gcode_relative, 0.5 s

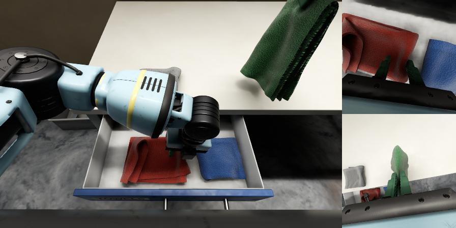R 580 -276 1063, 37 1 -93, 1 -100 0, 8. L 395 -25 716, 0 19 -98, -1 -98 -19, 40. Base. Head 0 56. Camera 214 0 1201, 56 0 -83, 0 -100 0

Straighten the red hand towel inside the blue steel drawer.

T1 G91 G1 X0.0 Y0.0 Z0.0 A0.0 B0.0 C0.0 S4.0
T2 G91 G1 X-2.4 Y25.7 Z31.5 A3.0 B-0.1 C-0.1 S52.6
